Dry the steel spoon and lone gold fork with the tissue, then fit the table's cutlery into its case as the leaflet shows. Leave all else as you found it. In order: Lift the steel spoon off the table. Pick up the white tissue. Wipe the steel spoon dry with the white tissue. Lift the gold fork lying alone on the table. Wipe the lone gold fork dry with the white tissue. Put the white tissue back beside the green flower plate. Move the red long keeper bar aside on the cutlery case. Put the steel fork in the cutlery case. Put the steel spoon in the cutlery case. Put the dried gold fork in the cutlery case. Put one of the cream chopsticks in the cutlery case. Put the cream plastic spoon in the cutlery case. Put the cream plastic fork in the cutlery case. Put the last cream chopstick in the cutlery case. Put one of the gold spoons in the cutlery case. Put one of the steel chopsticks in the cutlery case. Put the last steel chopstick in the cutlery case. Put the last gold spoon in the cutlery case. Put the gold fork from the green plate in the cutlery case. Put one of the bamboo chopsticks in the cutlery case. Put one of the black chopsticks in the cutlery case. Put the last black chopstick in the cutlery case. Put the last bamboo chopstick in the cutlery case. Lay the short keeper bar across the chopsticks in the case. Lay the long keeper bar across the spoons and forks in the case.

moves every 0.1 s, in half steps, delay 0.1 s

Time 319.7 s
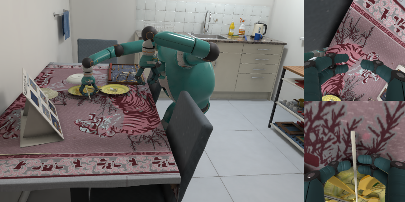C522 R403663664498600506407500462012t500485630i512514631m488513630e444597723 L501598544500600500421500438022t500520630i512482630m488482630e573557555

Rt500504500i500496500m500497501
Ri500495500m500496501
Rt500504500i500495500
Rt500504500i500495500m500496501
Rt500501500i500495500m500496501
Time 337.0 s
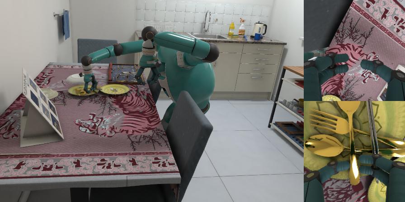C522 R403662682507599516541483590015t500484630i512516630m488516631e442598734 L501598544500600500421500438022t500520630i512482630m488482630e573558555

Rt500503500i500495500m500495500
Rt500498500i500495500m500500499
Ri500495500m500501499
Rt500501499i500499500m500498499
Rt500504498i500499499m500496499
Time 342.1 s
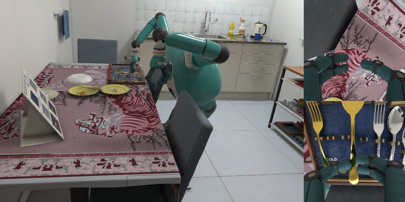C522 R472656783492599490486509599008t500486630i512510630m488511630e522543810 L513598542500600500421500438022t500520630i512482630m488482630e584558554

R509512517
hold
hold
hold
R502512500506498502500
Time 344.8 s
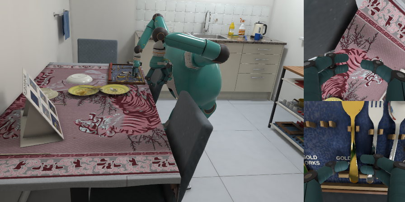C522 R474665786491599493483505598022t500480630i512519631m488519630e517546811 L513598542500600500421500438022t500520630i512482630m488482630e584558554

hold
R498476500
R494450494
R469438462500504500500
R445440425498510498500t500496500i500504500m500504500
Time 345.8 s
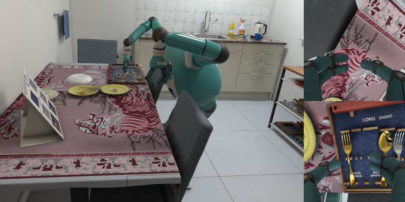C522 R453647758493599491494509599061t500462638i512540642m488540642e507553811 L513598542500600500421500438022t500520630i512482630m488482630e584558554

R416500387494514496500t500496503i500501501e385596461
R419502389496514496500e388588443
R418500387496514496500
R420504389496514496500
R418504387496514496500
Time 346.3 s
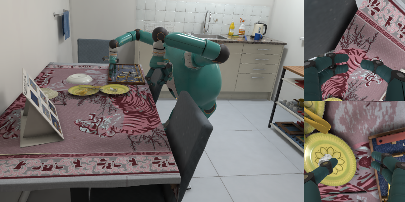C522 R429646726496599487509513599070t500456644i512543645m488543645e472582795 L513598542500600500421500438022t500520630i512482630m488482630e584558554

R419504389496514496500
R421502389496514496500
R421504391496514496500
R423504395496514496500
R432504410496512498500
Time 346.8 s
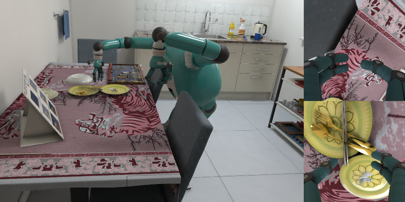C522 R407646696500599484522516596070t500456644i512543645m488543645e455592763 L513598542500600500421500438022t500520630i512482630m488482630e584558554

R443504426498510500500
R461504450498506500500
R476502470
R489502489
hold
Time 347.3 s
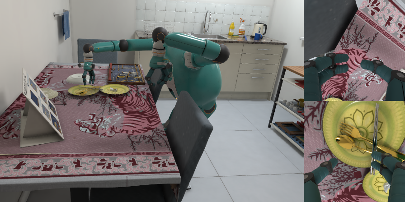C522 R398646683500598482527517595070t500456644i512543645m488543645e452592746 L513598542500600500421500438022t500520630i512482630m488482630e584558554

hold
R498500500
R498500500500502500500
hold
hold
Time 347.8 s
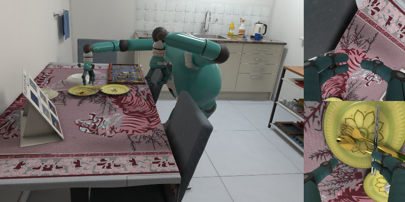C522 R398647683500598482528517594070t500456644i512543645m488543645e452592746 L513598542500600500421500438022t500520630i512482630m488482630e584558554

R498504504500500502500
R497508508500500504500
R497510508
R498508506502500502500
hold
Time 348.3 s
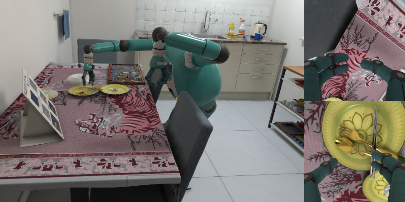C522 R397648685498598482528518594070t500456644i512543645m488543645e452593747 L513598542500600500421500438022t500520630i512482630m488482630e584558554

hold
R500500500
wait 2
R500504500
R500510500
R500512500
R500512500
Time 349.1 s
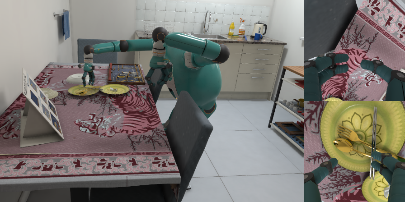C522 R397650685497599483528517595070t500456644i512543645m488543645e452594747 L513598542500600500421500438022t500520630i512482630m488482630e584558554

R500510500
R500510500
R500510500
R500512500
R500512500
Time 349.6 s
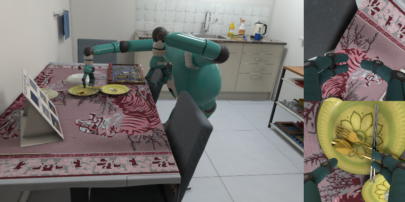C522 R397653685497598483527517595070t500456644i512543645m488543645e452595747 L513598542500600500421500438022t500520630i512482630m488482630e584558554

R500510500
R500510500
R500512500
R500512500
R500500500
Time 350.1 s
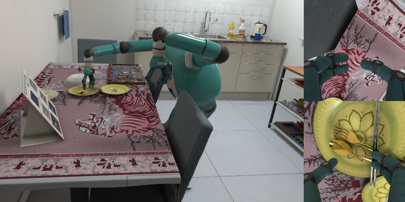C522 R397655685497599483528517595070t500456644i512543645m488543645e452596747 L513598542500600500421500438022t500520630i512482630m488482630e584558554

hold
Ri500501501
hold
hold
hold
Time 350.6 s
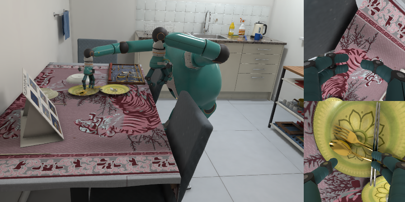C522 R397655685497599483528517595070t500456644i512543645m488543645e452596747 L513598542500600500421500438022t500520630i512482630m488482630e584558554

R500502500
R500502500498502500500
R500504498
R500504496
R500504494
R497504492m500499500
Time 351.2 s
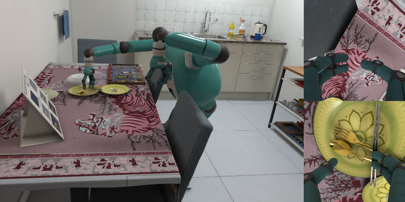C522 R397655685497598483528517594071t500456644i512543645m488544645e452596747 L513598542500600500421500438022t500520630i512482630m488482630e584558554

R497506484
R494506476i500499501
R494506472
R494504474
R495494482m500498500
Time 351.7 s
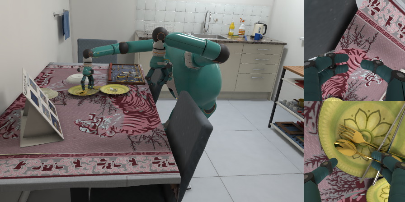C522 R396655680497598483528517594070t500456644i512543646m488544645e452596740 L513599542500600500421500438022t500520630i512482630m488482630e584558554

R498482494i500500499m500499500
R501470508
R503464514
R503476510
hold
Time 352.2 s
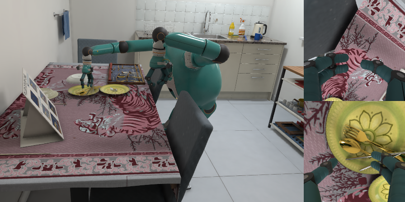C522 R396649680497598482528518594070t500456644i512543645m488543645e452593742 L513598542500600500421500438022t500520630i512482630m488482630e584558554

hold
R501494508504514496500t500503496i500496494m500496494
R503490520507534491500t500508491i500488485m500488485
R504488534511556487500t500512486i500488486
R507490546517572483500t500511489i500490491m500490491
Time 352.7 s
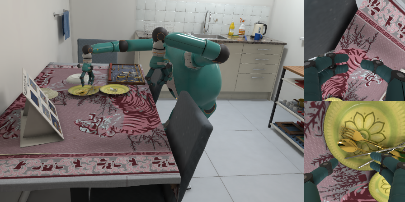C522 R396647683498599486544513589056t500461639i512534636m488534637e452592743 L513598542500600500421500438022t500520630i512482630m488482630e584558554

R507492552519582481500t500507493i500490497m500490497
R507498550521584483500i500488499m500489499
R507506550523584486500t500502500i500488500m500487500
R509514549525582490500t500505501i500490500m500492500
R507524544524570492500t500510500i500495500m500495500
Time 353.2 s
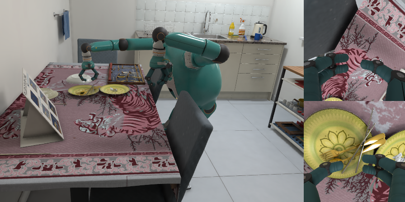C522 R398647697509600502594491534031t500471629i512519631m488519631e451590743 L513598542500600500421500438022t500520630i512482630m488482630e584558554

R506528534520558495500t500512500i500496500m500496500
R503524522514540497500t500500499i500499499m500498499
R503516514508522499500t500499499i500497499m500496499
R502508506504510500500t500503500i500499500m500499500
R500504502
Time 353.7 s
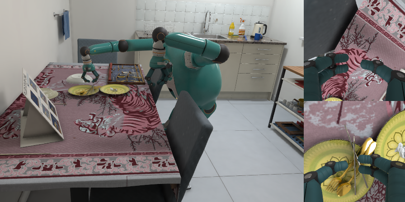C522 R399652704514598510599486494020t500478629i512514630m488515630e452592742 L513598542500600500421500438022t500520630i512482630m488482630e584558554

Rt500506500
Rt500501499i500499499m500499499
R500500496t500502500i500501500m500500499
R501508484m500501500
R502518472i500501501m500501501
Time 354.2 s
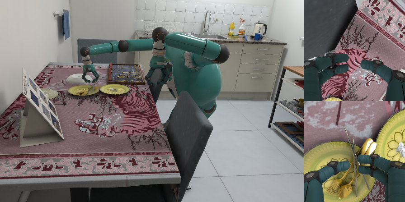C522 R399653704514598510599486493013t500484629i512514630m488513630e452593740 L513598542500600500421500438022t500520630i512482630m488482630e584558554

R502524476
R503524488
R502516498
hold
hold
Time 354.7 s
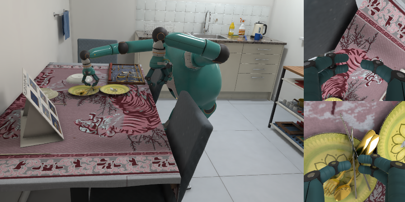C522 R400658699514598510599486493013t500485630i512514631m488515631e452595737 L513598542500600500421500438022t500520630i512482630m488482630e584558554

hold
R500502500
R500504502
R502508502
R502508502
R502506500
R500506500
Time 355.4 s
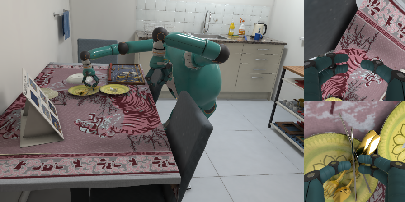C522 R400659700515598510599486493013t500485630i512514631m488515631e452596737 L513598542500600500421500438022t500520630i512482630m488482630e584558554

R500506500
R500506500
hold
hold
R500500500
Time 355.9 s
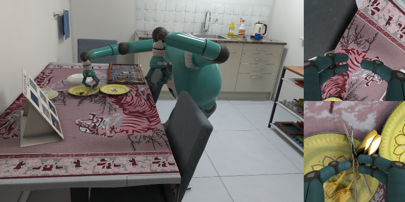C522 R400660700514598510599486493013t500485630i512514631m488514631e452596737 L513598542500600500421500438022t500520630i512482630m488482630e584558554

hold
hold
hold
hold
hold
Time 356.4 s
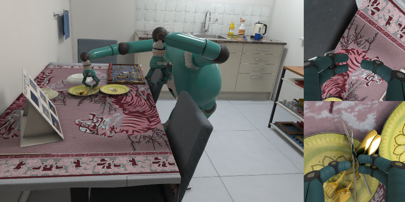C522 R400660700514598510599486493013t500485630i512514631m488514631e452596737 L513598542500600500421500438022t500520630i512482630m488482630e584558554

hold
hold
R500502500500502500500t500504500i500495500m500496500
Rt500505500m500495500
Ri500495500m500495500
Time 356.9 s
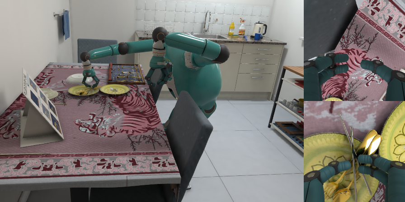C522 R400660700515598510599486492009t500486630i512513631m488513631e452596737 L513598542500600500421500438022t500520630i512482630m488482630e584558554

Rt500504500i500494500m500495500
Rt500504500i500495500m500495500
Ri500495499m500495500
Rt500504499
Rt500501498i500498498m500499499
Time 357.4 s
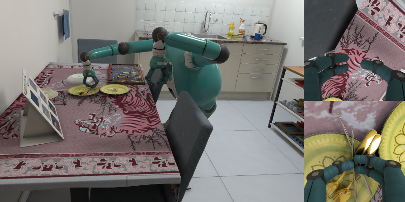C522 R400660700515598510599486492000t500491630i512507632m488507631e452596737 L513598542500600500421500438022t500520630i512482630m488482630e584558554

Rt500502497i500497497m500498498
hold
R500500500i500497498
R500496500i500498499m500499500
R500492500
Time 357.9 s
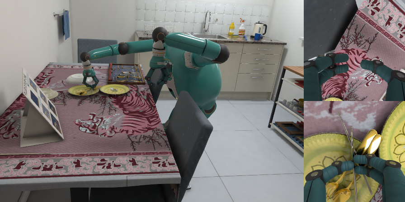C522 R400660700515598510599486492000t500491629i512506631m488507630e452596737 L513598542500600500421500438022t500520630i512482630m488482630e584558554

R500486500
R500480500
R500470500
R500462500
R498456500
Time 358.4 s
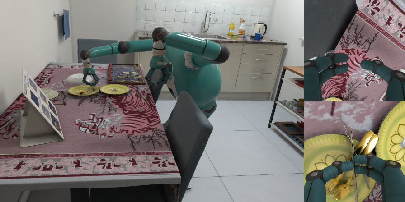C522 R400656700514598510599486492000t500491629i512506631m488507630e452594738 L513598542500600500421500438022t500520630i512482630m488482630e584558554

R498456500
R500472498
hold
R500500500t500503499m500498499
hold
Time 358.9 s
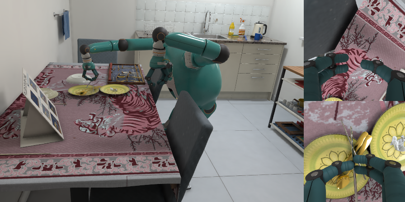C522 R400648700514598510599486492000t500491629i512506631m488507630e451590739 L513598542500600500421500438022t500520630i512482630m488482630e584558554

R500500504500498500500
R505496522498494500500
R513492545498486500500
R521486583496476500500
R531482612492468501500
